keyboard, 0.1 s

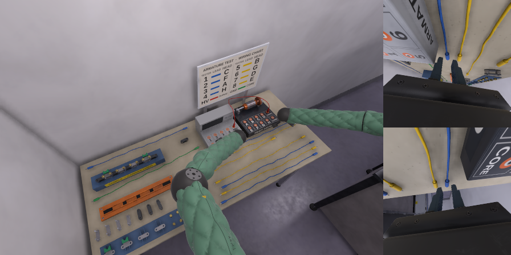R 606 1023 748, 50 78 38, -60 0 80, 22. L 82 1024 503, -62 78 -11, 18 0 -98, 22. Base. Camera 1867, -3 82 57, 100 4 0

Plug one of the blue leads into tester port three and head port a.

R> d1 f2 w2 L> a2 f2 s1
